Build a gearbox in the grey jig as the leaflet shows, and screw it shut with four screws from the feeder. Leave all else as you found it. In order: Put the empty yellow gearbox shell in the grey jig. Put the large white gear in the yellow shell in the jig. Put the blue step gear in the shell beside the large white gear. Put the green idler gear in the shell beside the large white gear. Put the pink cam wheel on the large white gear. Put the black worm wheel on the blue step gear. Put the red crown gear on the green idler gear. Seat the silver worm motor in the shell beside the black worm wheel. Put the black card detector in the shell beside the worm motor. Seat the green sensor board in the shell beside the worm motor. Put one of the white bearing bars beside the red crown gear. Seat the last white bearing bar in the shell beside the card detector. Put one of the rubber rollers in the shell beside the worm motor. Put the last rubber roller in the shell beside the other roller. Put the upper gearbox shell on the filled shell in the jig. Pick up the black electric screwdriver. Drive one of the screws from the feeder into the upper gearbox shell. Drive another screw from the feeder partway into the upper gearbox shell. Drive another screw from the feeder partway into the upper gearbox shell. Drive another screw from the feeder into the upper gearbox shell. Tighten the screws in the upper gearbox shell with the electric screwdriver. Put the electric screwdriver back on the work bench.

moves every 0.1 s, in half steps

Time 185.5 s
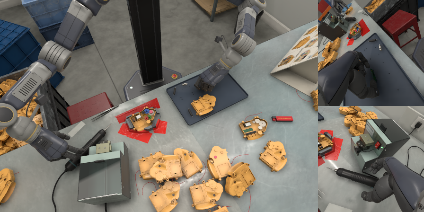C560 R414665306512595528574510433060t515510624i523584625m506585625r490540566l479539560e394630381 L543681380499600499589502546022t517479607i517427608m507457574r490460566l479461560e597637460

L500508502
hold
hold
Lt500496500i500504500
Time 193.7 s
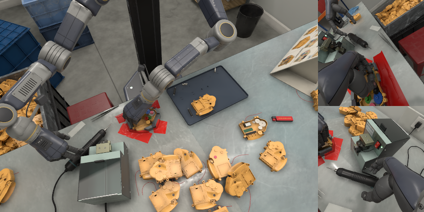C560 R414665306512595528574510433060t515510624i523584625m506585625r490540566l479539560e394630381 L465679342494600504585503552000t518462607i519444608m507457574r490460566l478461560e551628402

L502494501t500496500
L502488500t500496500
L502488500t500500499
Lt500499498i500503499m500500498r500500499l501499499
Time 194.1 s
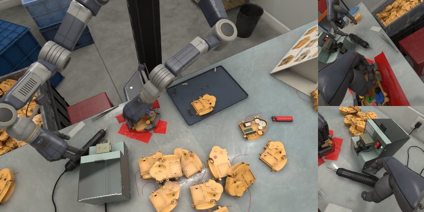C560 R414665306512595528574510433060t515510624i523584625m506585625r490540566l479539560e394630381 L465678342494600504585503552000t518459606i519444608m507457574r490460566l478461560e551628402

Lt500498498i500504499m500500497r500500497l501499497
Lt500498499m500500497
L501486504m500500497r500500497
L501474504500496500500t500499500i500501499m500500497r500500497l500500498
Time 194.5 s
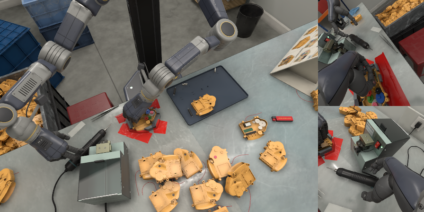C560 R414665306512595528574510433060t515510624i523584625m506585625r490540566l479539560e394630381 L465676342493600504585503552000t518459605i519447607m507457571r490460562l479460557e551627402

L500478502500486500500r500499498
L499490502500476498500m500499498r500499498l500499498
L499498504500470498500i500501500
L499498504498464499500
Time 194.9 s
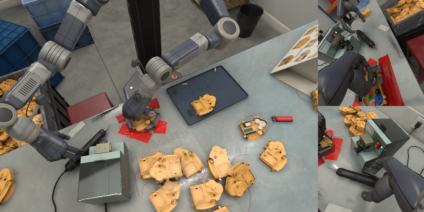C560 R414665306512595528574510433060t515510624i523584625m506585625r490540566l479539560e394630381 L465674342494600503573503568000t517459606i519446607m507456568r490459560l479459555e553626401

L499496504498462499500
L497496505500462498500e492490494
L497496503500462498500
L497496503500462498500
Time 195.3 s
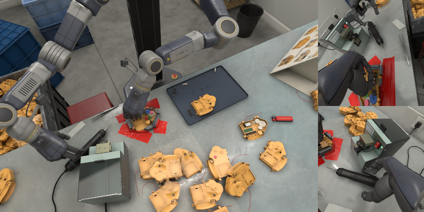C560 R414665306512595528574510433060t515510624i523584625m506585625r490540566l479539560e394630381 L464673342495600500551503586000t517459606i519447608m507456568r490459560l479459554e552624400

L497496505500462498500
L499496504500462498500
L497496505501462498500
L497496505501462498500e466490490
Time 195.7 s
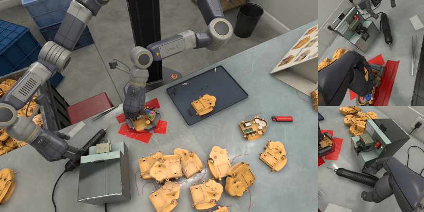C560 R414665306512595528574510433060t515510624i523584625m506585625r490540566l479539560e394630381 L463673343496600500523501597000t517459606i519447608m507456568r490459560l479459554e546625399

L499496502500462498500
L499496502500462498500
L497496505501462498500
L497496503501462498500
